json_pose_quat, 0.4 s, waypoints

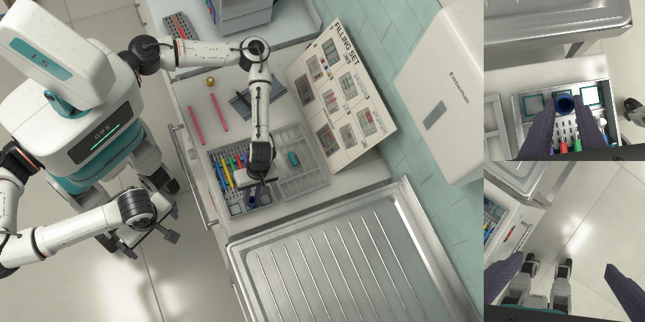R 431 -92 345, 0 0 -100, 0 -100 0, 128. L 500 217 53, 12 -20 -97, -46 -88 12, 29. Base. Camera 746 -164 1576, -22 28 -93, 73 68 3
{"right": {"position": [0.431, -0.092, 0.345], "rotation": [0.000, -1.000, 0.000, 0.000], "gripper": 0.128}, "left": {"position": [0.500, 0.217, 0.053], "rotation": [0.084, 0.965, -0.233, 0.083], "gripper": 0.029}, "base": [0.000, 0.000, 0.000]}

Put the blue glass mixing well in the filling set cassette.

{"right": {"position": [0.430, -0.092, 0.345]}, "left": {"position": [0.499, 0.220, 0.039], "rotation": [0.072, 0.967, -0.234, 0.077], "gripper": 0.000}}
